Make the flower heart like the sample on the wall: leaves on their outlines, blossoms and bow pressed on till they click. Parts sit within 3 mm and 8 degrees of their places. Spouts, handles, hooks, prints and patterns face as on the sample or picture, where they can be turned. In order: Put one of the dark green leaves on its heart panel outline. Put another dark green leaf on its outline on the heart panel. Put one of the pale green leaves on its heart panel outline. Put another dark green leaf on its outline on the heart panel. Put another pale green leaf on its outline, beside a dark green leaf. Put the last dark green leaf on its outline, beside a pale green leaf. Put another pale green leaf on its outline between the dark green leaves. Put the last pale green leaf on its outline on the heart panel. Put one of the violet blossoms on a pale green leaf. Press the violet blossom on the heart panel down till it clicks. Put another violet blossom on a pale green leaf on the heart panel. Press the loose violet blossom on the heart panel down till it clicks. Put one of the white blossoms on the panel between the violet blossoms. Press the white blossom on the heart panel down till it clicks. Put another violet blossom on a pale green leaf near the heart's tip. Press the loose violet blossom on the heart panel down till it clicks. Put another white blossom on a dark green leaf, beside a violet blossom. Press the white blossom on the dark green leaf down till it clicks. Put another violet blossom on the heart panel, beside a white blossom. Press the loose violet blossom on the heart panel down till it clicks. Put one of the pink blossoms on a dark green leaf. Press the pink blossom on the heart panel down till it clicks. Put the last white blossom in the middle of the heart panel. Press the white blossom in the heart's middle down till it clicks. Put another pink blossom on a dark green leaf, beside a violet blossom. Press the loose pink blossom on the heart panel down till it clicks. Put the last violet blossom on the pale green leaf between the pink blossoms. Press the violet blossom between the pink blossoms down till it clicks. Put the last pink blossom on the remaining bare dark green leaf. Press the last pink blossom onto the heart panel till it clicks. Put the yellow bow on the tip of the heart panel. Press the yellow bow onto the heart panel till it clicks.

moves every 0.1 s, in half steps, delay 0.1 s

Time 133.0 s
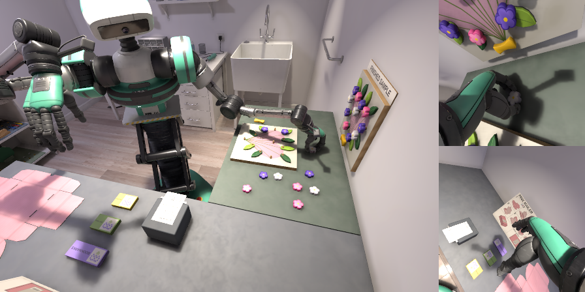C540 R406566355501600500519500402096t515488623i521606624m504606625r487607622l472604602e324552396 L600660428500600500403500476031t515476625i524431625m506430625r490460566l478461560e509626475

Lt501486497i499507499m500508498r500500497l501499497
L496492506r500500497
L488482514500502500500l501500498
L473468534500508500500r500500497l500500498
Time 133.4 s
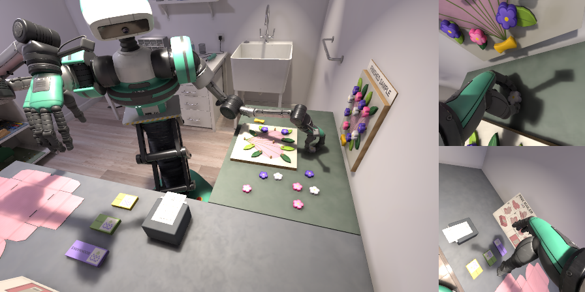C540 R406566355501600500519500402096t515488623i521606624m504606625r487607622l472604602e324552396 L599659429500600500403500476028t515474624i524431625m507431625r490460561l479460555e508627475

L454460553500512500500t501489497m500507498l500500498e473520561
L442450567500514500500t501490497i499505498m500506498r500499497l500500498e465522574
L437446571500516500500t501489497i499506498l500499498
L435452573500518500500t501486497m499507498r500499498
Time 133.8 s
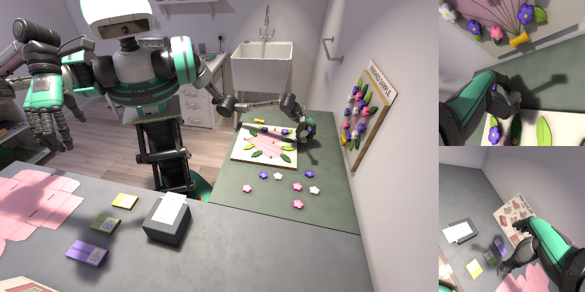C540 R406566355501600500519500402096t515488623i521606624m504606625r487607622l472604602e324552396 L589650440501600500401501484029t515475624i524431625m507431625r490460558l479460553e503630486

L433464574501518502500i499506499
L433480574501518502500r499499499l500499499
L435492571501518502500i499507499
L438504568501516502500r499499499l500499499
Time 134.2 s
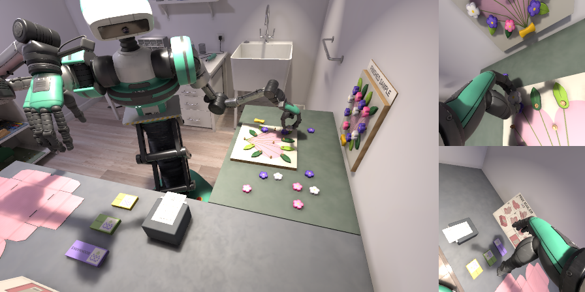C540 R406566355500600500519500402096t515488623i521606624m504606625r487607622l472604602e324552396 L575644455501600500400501497028t515474624i523431625m506431625r490459557l478459552e491634499

L446512559500514500500
L463520541500510500500
L478522524t500491498i500505499m500505498r500499499
L491518511
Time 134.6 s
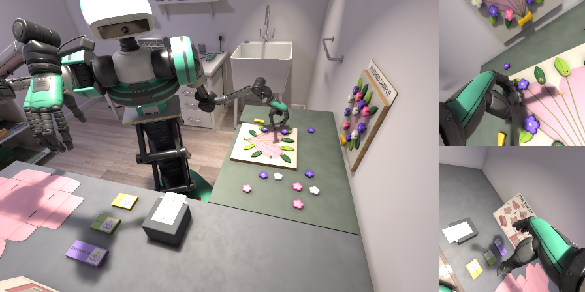C540 R406566355501600500519500402096t515488623i521606624m504606625r487607622l472604602e324552396 L565647465501600500400501506028t515475624i523431625m506432625r490458556l478458551e477635509

L497514503
L500508500
hold
hold
